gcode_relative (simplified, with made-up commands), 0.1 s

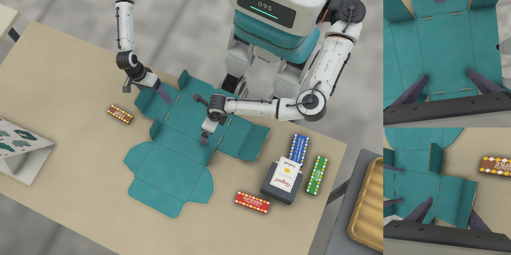R 467 -270 816, -2 36 -93, 7 -93 -36, 91. L 462 -27 796, 1 -13 -99, -100 -7 0, 128. Base. Camera 912 286 2275, -26 -24 -94, -52 85 -7

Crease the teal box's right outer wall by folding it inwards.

T1 G91 G1 X-0.3 Y0.4 Z0.2 A0.0 B0.0 C0.0 S90.4
T2 G91 G1 X0.0 Y0.0 Z0.0 A0.0 B0.0 C0.0 S128.0
